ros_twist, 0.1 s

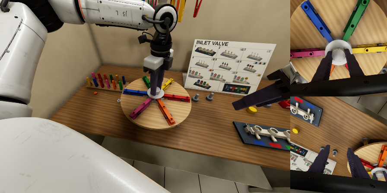R 433 -138 235, 36 10 -93, -55 83 -12, 50. L 459 150 143, 0 0 -100, 99 -14 0, 37. Base. Head 28 46. Camera 141 38 443, 61 33 -72, 47 -88 0

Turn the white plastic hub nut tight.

right_twist: {linear: {x: 0.000, y: 0.000, z: 0.000}, angular: {x: 0.00, y: 0.00, z: 0.00}}
right_gripper: {position: 0.050}
left_twist: {linear: {x: -0.001, y: -0.001, z: 0.000}, angular: {x: 0.04, y: -0.05, z: 0.01}}
left_gripper: {position: 0.027}
cmd_vel: {linear: {x: 0.000, y: 0.000}, angular: {z: 0.00}}
head: {pan: 0.00, tilt: 0.00}
